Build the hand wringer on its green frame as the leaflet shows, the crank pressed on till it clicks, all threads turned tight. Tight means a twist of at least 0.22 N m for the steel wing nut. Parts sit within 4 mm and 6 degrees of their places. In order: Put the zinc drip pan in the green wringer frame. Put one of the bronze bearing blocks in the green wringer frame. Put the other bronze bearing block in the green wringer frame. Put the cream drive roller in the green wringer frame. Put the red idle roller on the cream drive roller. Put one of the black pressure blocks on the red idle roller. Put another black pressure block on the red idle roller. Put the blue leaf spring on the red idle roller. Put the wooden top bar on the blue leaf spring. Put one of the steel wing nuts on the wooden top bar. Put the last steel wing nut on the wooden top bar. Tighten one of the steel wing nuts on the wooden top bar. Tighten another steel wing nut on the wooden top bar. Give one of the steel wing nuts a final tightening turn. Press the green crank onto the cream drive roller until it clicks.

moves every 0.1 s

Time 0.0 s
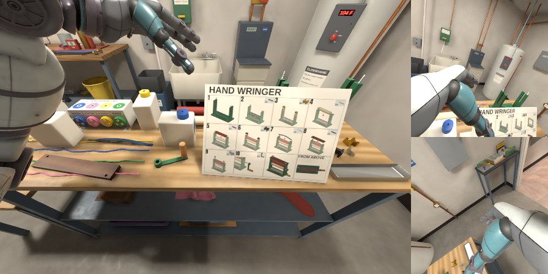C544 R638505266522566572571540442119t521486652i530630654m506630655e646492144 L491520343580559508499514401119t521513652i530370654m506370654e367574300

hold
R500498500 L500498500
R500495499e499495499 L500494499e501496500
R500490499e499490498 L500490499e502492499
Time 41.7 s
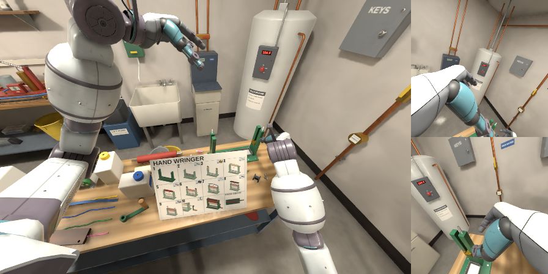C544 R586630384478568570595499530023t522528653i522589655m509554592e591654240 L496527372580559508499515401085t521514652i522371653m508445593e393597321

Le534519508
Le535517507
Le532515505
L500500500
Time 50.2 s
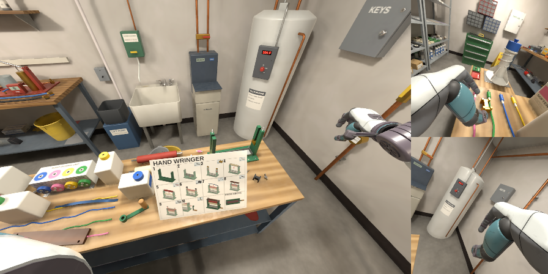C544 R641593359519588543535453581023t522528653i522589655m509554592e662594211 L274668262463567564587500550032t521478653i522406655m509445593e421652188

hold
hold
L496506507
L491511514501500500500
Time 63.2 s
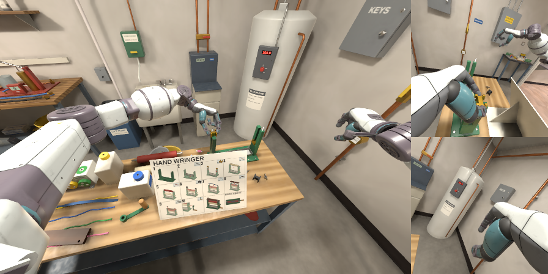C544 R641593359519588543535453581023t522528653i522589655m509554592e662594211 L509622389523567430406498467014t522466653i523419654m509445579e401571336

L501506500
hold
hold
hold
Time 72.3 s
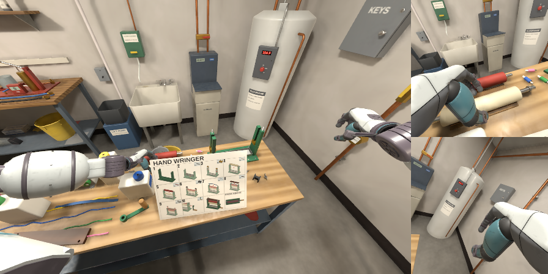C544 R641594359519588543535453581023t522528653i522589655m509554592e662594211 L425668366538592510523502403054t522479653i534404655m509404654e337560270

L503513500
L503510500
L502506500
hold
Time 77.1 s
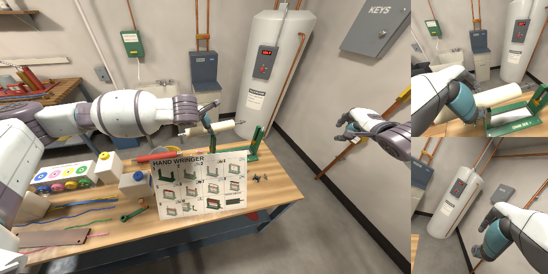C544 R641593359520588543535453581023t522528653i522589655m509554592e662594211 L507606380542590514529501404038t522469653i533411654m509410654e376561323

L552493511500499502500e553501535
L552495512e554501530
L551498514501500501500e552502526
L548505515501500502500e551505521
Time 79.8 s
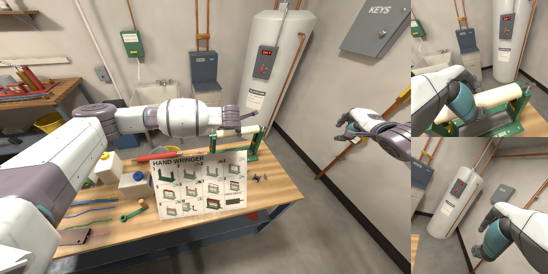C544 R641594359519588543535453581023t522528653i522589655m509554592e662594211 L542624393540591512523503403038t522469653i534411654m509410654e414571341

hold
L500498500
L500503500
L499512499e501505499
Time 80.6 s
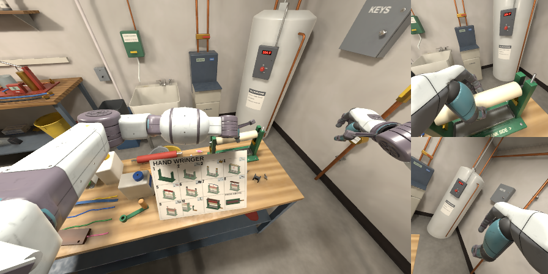C544 R641593359519588543535453581023t522528653i522589655m509554592e662594211 L542637393540591512523503403038t522469653i534411654m509410655e415576339

L500522499e503511497
L500522500e503512497
L499519500500500500500e503510498
L499514499e502507498
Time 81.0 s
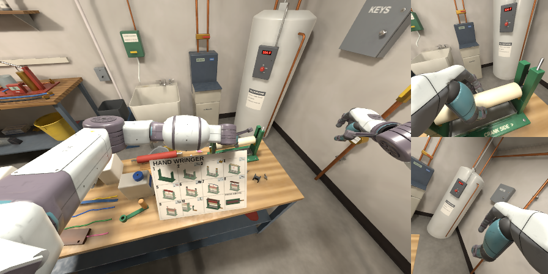C544 R641593359519588543535453581023t522528653i522589655m509554592e662594211 L542647393540591512523502403038t522469653i534411654m509410655e416581338

L500506499e501503499
hold
hold
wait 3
L500499499t503474493i499513498m499513496
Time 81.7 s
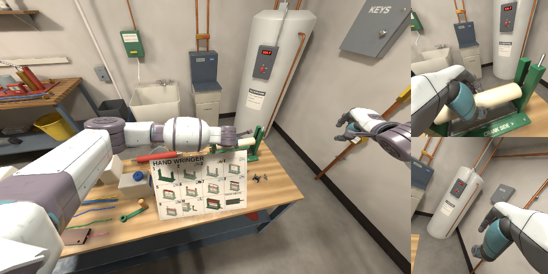C544 R641593359519588543535453581023t522528653i522589655m509554592e662594211 L542649393540591512523503403038t522469653i534411654m509410655e416582338

L500499498t501491498i500504499m500504499
Lt500501500i500499500m501500500
Lm500499500
Lt500501500
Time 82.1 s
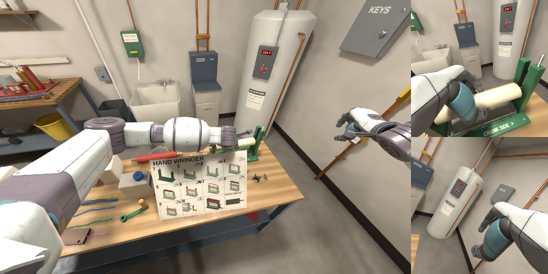C544 R641593359519588543535453581023t522528653i522589655m509554592e662594211 L543648393540591512523503403042t522471653i534409655m509408655e416583338

Li500499500m500500499
Lt500503500i500497500m500498500
Lt500508500i500493500m500494500
Lt500510500i499492500m500492500
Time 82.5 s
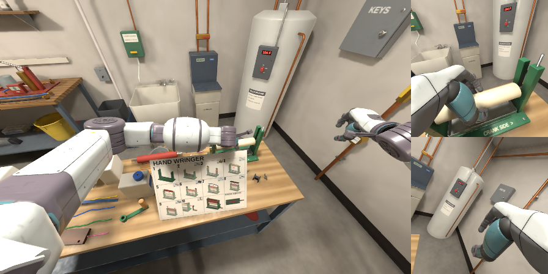C544 R641594359519588543535453581023t522528653i522589655m509554592e662594211 L543648393540591512523503403052t522476653i534404655m509403655e416583338

Li499495500m500494500
Li500499500m500499500
Li500502500m500503500
L499498500
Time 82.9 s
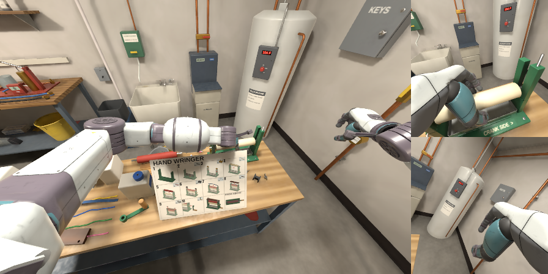C544 R641593359519588543535453581023t522528653i522589655m509554592e662594211 L542648393540591512523503403059t522481653i534402655m509401655e416583338

L497491500
L495482499
L493476498e491486502
L492474497e490483502
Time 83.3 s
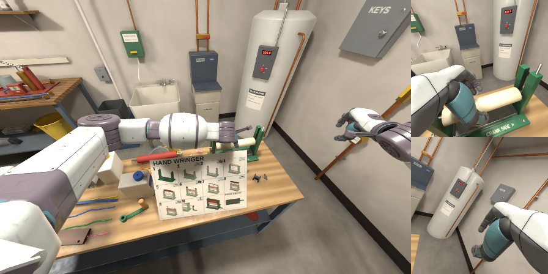C544 R641593359519588543535453581023t522528653i522589655m509554592e662594211 L540640392540591512523503403059t522482653i534402655m509402655e413579338

L492476498t499500500
L494483499
L497491499
hold
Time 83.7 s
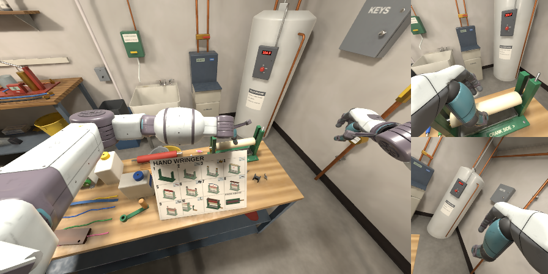C543 R641594359519588543535453581023t522528653i522589655m509554592e662594211 L538634392540591512523503403059t521481653i534402655m509402655e410576339

hold
hold
hold
L489490500499500502500t500502500i500498500m500498500
L476479501499500503500
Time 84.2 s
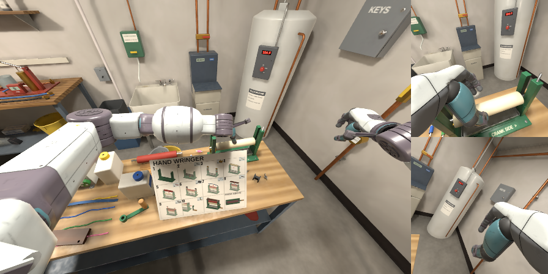C544 R641594359519588543535453581023t522528653i522589655m509554592e661594211 L534632392539592511523502403060t521482653i534402655m509401655e409574338

L466470501499500504500e473475496
L460469499499500505500e469472494
L455470499500500505500e465475489
L452476499500500505500e463479485
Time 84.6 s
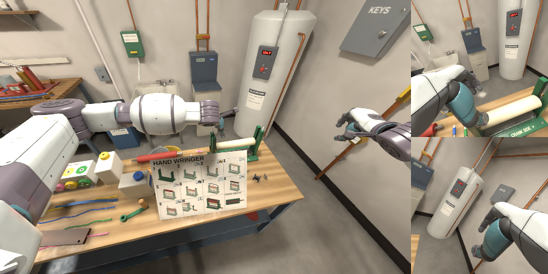C544 R641593359519588543535453581023t522528653i522589655m509554592e662594211 L516619391533594512523504403062t521483653i534401655m509400655e395564335

L450485500501500505500e461484482
L448497499503500505500e461491478
L447508498504499506500e462497475
L449514498504499506500e465499474
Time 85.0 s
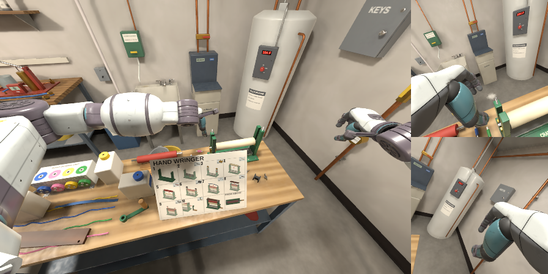C544 R641593359519588543535453581023t522528653i522589655m509554592e662594211 L494619391525596516523510403062t521483653i534401655m509400655e378560325

L451520498504500506500e467502474
L452523498504500506500e470503474
L453526498503499506500e473504474
L454525499503499506500e475503475
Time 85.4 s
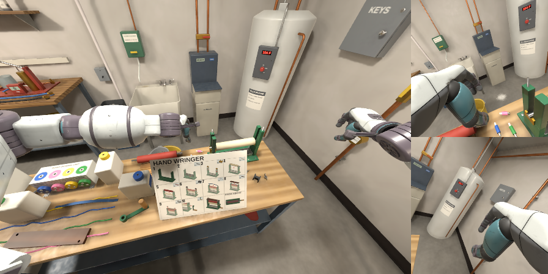C544 R641593359519588543535453581023t522528653i522589655m509554592e662594211 L472629390516596521523518404062t521483653i534401655m509400655e365561314

L454529498501499506500e478502476
L455529498499500506500e480502477
L455527500498500506500e482499478
L455531499497499506500e484500480
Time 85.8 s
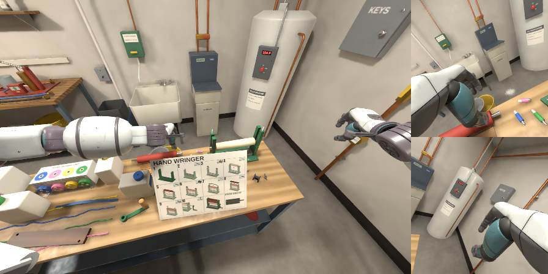C543 R641594359519588543535453581023t522528653i522589655m509554592e662594212 L452642389507598520521518404062t521483653i534401655m509400655e356562304

L456529499497499505500e485500481
L456530498497499505500e485500481
L456530497498500505500e487501481
L459528498499500504500e488501482
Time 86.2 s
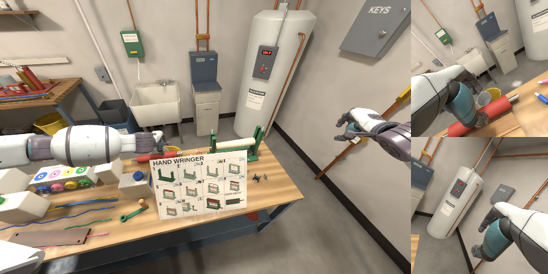C544 R641593359519588543535453581023t522528653i522589655m509554592e662594211 L432655387500599516521516403062t521483653i534401655m509400655e350562295

L466524497500499504500e491502486
L475520497501500503500e494502490
L487509499501500502500
L496503499
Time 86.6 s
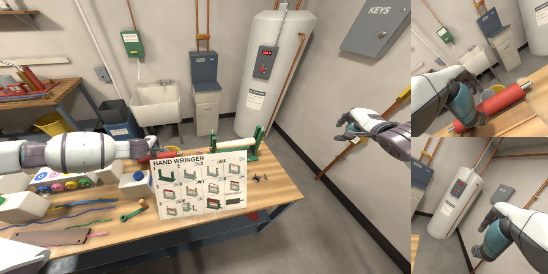C544 R641593359519588543535453581023t522528653i522589655m509554592e662594211 L423661386496599517520517404062t521483653i534401655m509400655e347562290

hold
hold
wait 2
L501500501
L501501501
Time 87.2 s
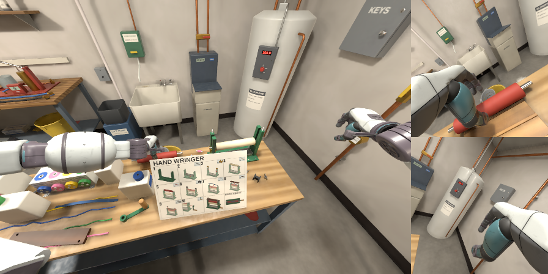C543 R641593359519588543535453581023t522528653i522589655m509554592e662594211 L423661386496599517520517404062t521483653i534401655m509400655e347562291

hold
hold
hold
L500510499500499499500
L501520499
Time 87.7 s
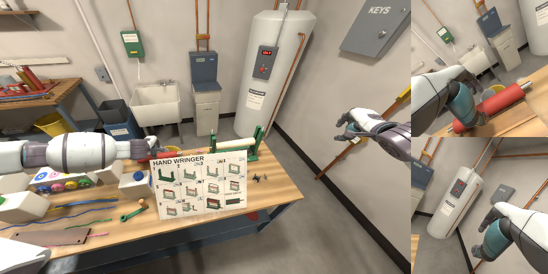C543 R641593359519588543535453581023t522528653i522589655m509554592e662594212 L423663386497599517521517404062t521483653i534401655m509400655e347563291

L501522499
L500516500501500499500t500498500i500502500m500502500
L500513501t500499500i500501500m500501500
L500511501t501492500i500504500m500504499
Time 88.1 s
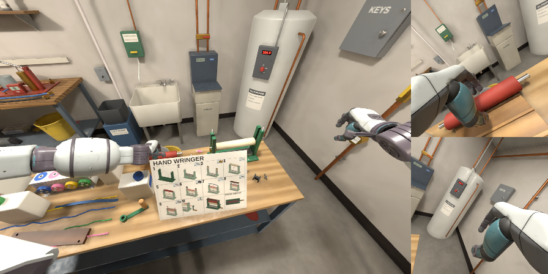C544 R641593359519588543535453581023t522528653i522589655m509554592e662594211 L424671386497598517521517404060t521482653i534402655m509401655e349567292

Lt500499500i500501500m500502500
L500502500t500497500i500502500m500502500
Lt500490499i500506499m500506499
Lt500498500i500503500m500503500
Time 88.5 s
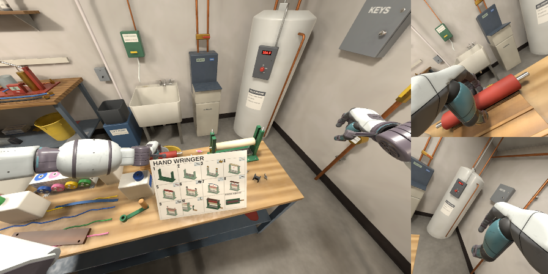C544 R641593359519588543535453581023t522528653i522589655m509554592e662594211 L424673386498598517521518404051t521477653i534405654m509405654e349568293

Lt500497500i500505500m500505500
Lt500498501i500504501m500504501
Lt500497500i500505500m500505500
Lt500497500i500499500m500499500
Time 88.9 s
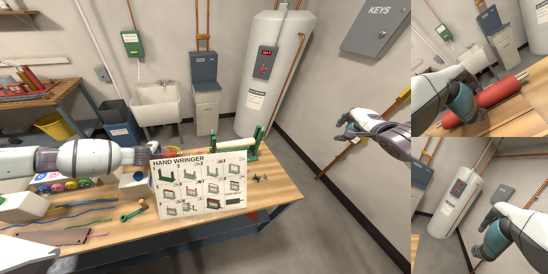C544 R641593359519588543535453581023t522528653i522589655m509554592e662594211 L424672387497598518521518404043t522473653i534410655m509410655e349568293

Lt500494499i500505499m500504499
Lt501481496i499511498m500511497
Lt503469491i498519496m499518494
L500497500t503466489i498519495m499518494
L500491500t503465489i498520495m499519494
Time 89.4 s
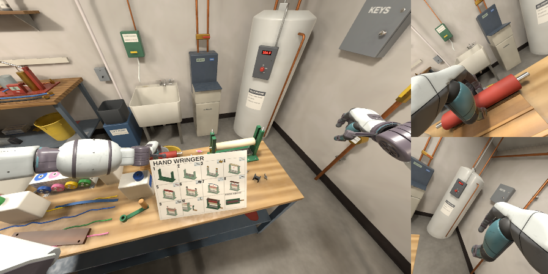C544 R641594359519588543535453581023t522528653i522589655m509554592e662594211 L424672386497598517521517404039t522471653i534411655m509411654e349568292

L500485500m499518494e497491499
L501481500
L501483499i498518495
L500490499
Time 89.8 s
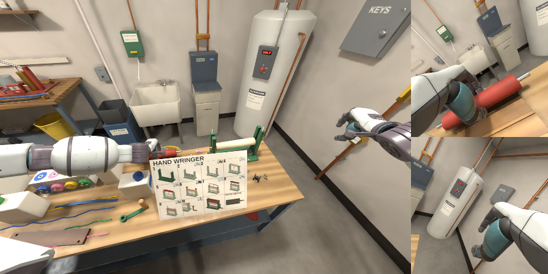C544 R641593359519588543535453581023t522528653i522589655m509554592e662594211 L424667386498598517521518404039t521471653i534412655m509412655e348564291

hold
hold
hold
L510487503499499500500
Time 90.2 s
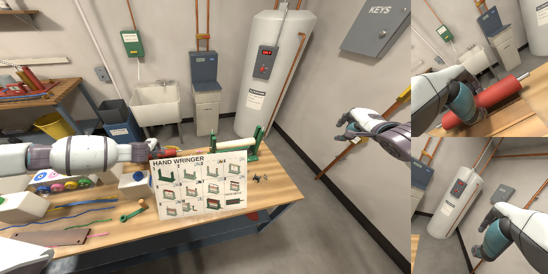C544 R641593359519588543535453581023t522528653i522589655m509554592e662594211 L424666386498598517521517404039t521471653i534412655m509412655e348564291

L520475506
L531466509
L536464509499499501500e514494522
L539462508e518493526
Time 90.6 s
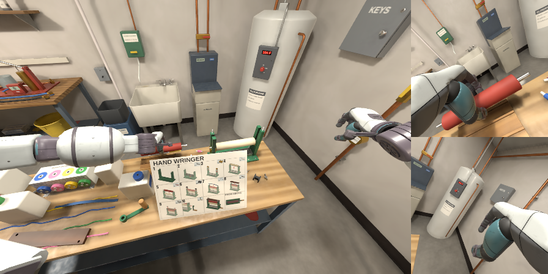C544 R641593359519588543535453581023t522528653i522589655m509554592e662594211 L435655390497599516523516404039t521471653i534412654m509412655e352563298

L540461508500499500500e519494526
L539463506500498500500e522495527
L540463506e523494527
L541463506500499501500e526494528
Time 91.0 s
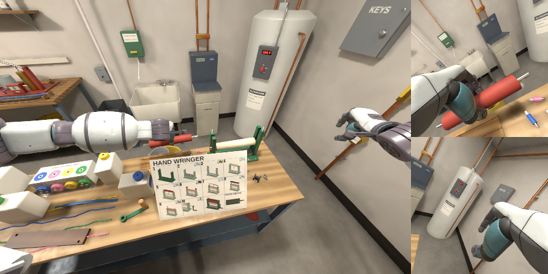C544 R641593359520588543535453581023t522528653i522589655m509554592e662594211 L452639393497599516525516405039t521471653i534412654m509412655e361560309

L541466505500498501500e529494530
L543466505500498501500e531493530
L543466505e533492529
L544466504500499501500e535491528
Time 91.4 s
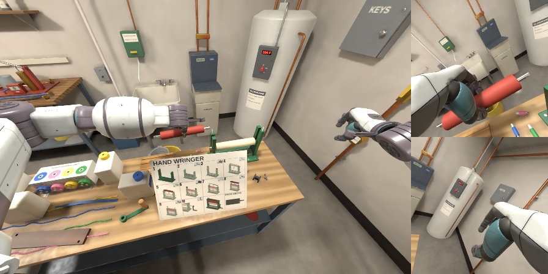C544 R641593359520588543535453581023t522528653i522589655m509554592e662594211 L470625396496599516527516405039t521471653i534412654m509412655e374558322

L544470503500499501500e538492528
L546470503500499501500e540490527
L547473501500499501500e542491526
L548474499501499501500e544491525
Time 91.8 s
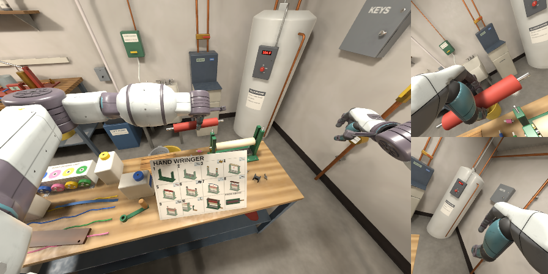C544 R641593359520588543535453581023t522528653i522589655m509554592e662594211 L490613398494599515529516406039t521471653i534412654m509412655e391554334

L549478497500499502500e546493523
L550482495t505464488e548494521
L552484493e549494518
L552491491500500501500e550497516
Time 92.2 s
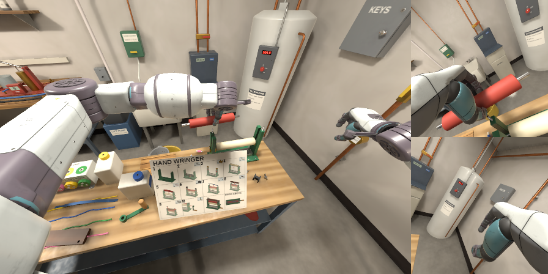C544 R641593359519588543535453581023t522528653i522589655m509554592e662594211 L512606396492599515530517406039t522471653i534412655m509412655e411552343

L552493491e551498513
L552499491500501501500e550501510
L550505492501502501500e547504507
L543518495501504500500e538511504
